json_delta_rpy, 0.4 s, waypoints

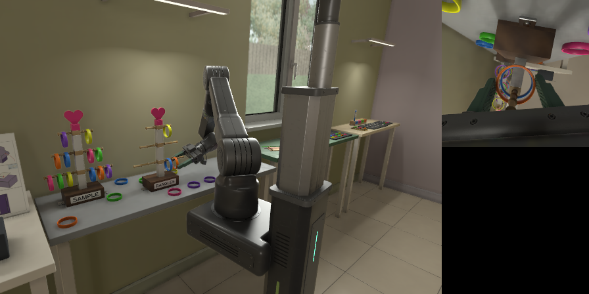R 546 -147 96, 24 91 -35, -95 15 -26, 60. Base. Camera -419 636 522, 63 -73 -27, -75 -66 3

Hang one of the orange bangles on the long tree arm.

{"arm": {"position": {"x": -0.2, "y": -0.2, "z": 0.3}, "grip": 0.69}, "base": {"forward": 0.0, "left": -0.1, "turn_left": 0.0}}
